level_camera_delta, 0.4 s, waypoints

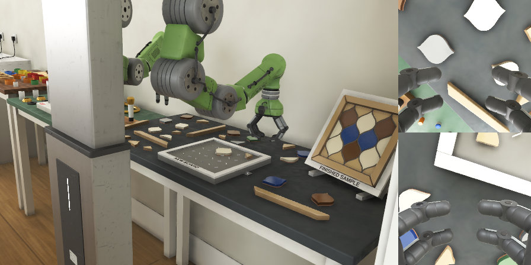R 247 402 1270, -1 100 0, -89 0 46, 27, tips 18 -22 131, 18 21 130, -18 21 131, -18 -21 131. L -152 355 1633, 0 100 0, 11 0 -99, 54, tips 18 37 138, 18 -33 132, -18 -33 132, -18 33 132. Base. Camera 463, 1 29 96, 100 -3 0

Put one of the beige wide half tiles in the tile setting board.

R555500552501534500500t500500500i500500500m500500500r500499500 L520516495499534499493t500494493i500502499m500502499r500498499 B500500500
